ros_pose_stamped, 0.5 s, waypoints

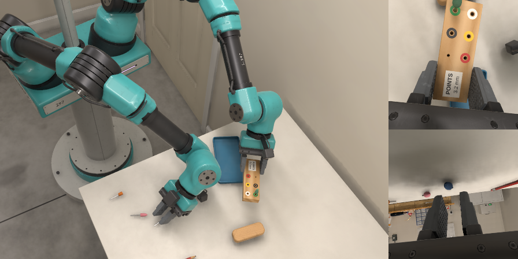R 745 -139 37, -1 -74 -67, 100 -1 0, 21. L 804 144 107, 38 -38 -84, -70 -71 0, 46. Camera 1107 -399 1124, -41 39 -82, 62 78 6
right_pose: {position: {x: 0.7446, y: -0.1388, z: 0.0368}, orientation: {x: 0.649, y: 0.644, z: -0.288, w: 0.286}}
right_gripper: {position: 0.0214}
left_pose: {position: {x: 0.8040, y: 0.1439, z: 0.1073}, orientation: {x: 0.889, y: -0.362, z: 0.259, w: 0.108}}
left_gripper: {position: 0.0457}

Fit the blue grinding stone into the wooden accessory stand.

right_pose: {position: {x: 0.7438, y: -0.1368, z: 0.0219}, orientation: {x: 0.649, y: 0.644, z: -0.289, w: 0.285}}
right_gripper: {position: 0.0159}
left_pose: {position: {x: 0.8040, y: 0.1439, z: 0.1076}, orientation: {x: 0.889, y: -0.362, z: 0.260, w: 0.109}}
left_gripper: {position: 0.0359}
